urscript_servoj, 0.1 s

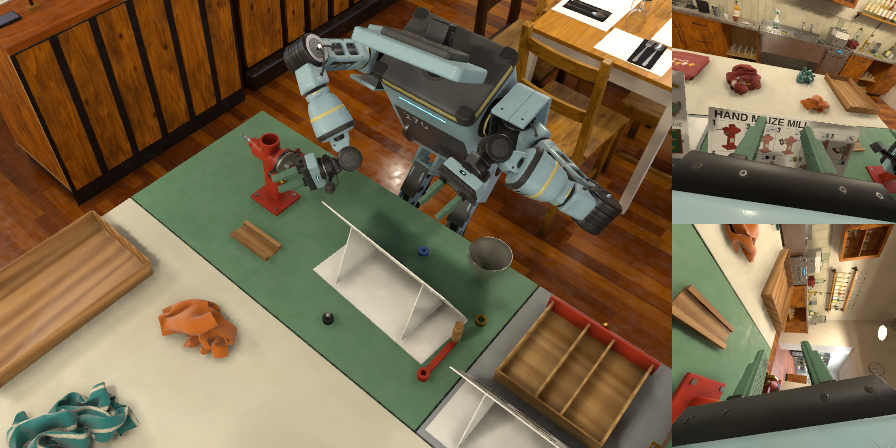R joints 148 7 -132 107 -128 97 35, 603 -156 216, 79 -56 -26, 31 0 95, 47. L joints 108 72 -47 137 -120 74 54, 505 279 363, 90 -17 -40, -18 -98 1, 49. Torso joints 397. Base. Camera 1407 794 1501, -48 -44 -76, -67 74 0
servoj([2.5841, 0.1261, -2.2986, 1.8669, -2.2296, 1.7009, 0.6166]) # right
rq_move(147) # right
servoj([1.8790, 1.2536, -0.8192, 2.3843, -2.1010, 1.2899, 0.9436]) # left
rq_move(142) # left
set_torso([0.397])
set_base([0.000, 0.000, 0.0000])

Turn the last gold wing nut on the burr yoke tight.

servoj([2.6227, 0.1428, -2.2756, 1.9437, -2.2073, 1.7487, 0.6381]) # right
rq_move(151) # right
servoj([1.8801, 1.2527, -0.8192, 2.3879, -2.1017, 1.2936, 0.9466]) # left
set_base([0.000, 0.000, -0.0002])
